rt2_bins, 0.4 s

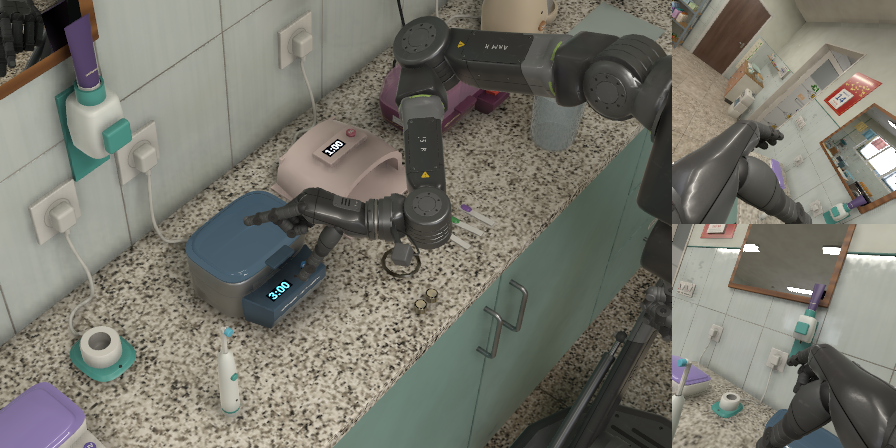R 428 -510 1038, 59 -47 -66, 20 -70 68, 72, tips 15 -12 123, 16 105 124, 6 43 74, -9 40 67, -21 39 59. L 418 38 1418, 9 -99 -9, -100 -9 1, 96, tips 15 12 123, 21 -106 124, 4 -106 125, -13 -107 122, -28 -104 102. Camera 1201 231 2270, -52 -42 -74, -65 76 1

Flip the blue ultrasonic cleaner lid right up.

0 105 124 102 83 146 142 64 128 128 128 128 128 128 128 128 128 128 128 128 128 128 128 128 128 128 128 128 128 0 128 128 128 128 128 128 128 128 128 128 128 128 128 128 128
